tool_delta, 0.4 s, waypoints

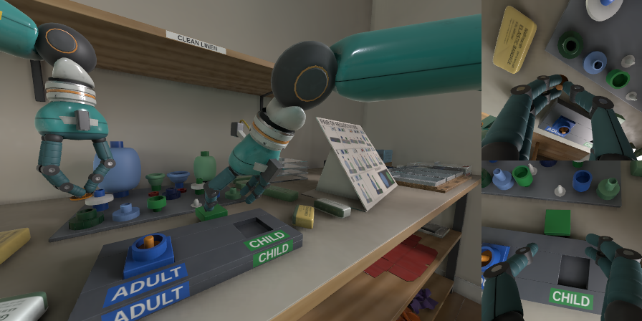R -20 110 308, -39 79 47, 77 0 64, 74, tips 0 -46 146, 12 45 147, -12 45 147. L -293 80 290, 0 100 0, 51 0 86, 0, tips 0 9 145, 12 -8 146, -12 -7 147. Base. Camera 183, 0 11 99, 100 0 0

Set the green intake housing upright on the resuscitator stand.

R513492512495504507501t500499499i500500500m500500500 L499500500500500500500t500496499i500503499m500504498 B500500500
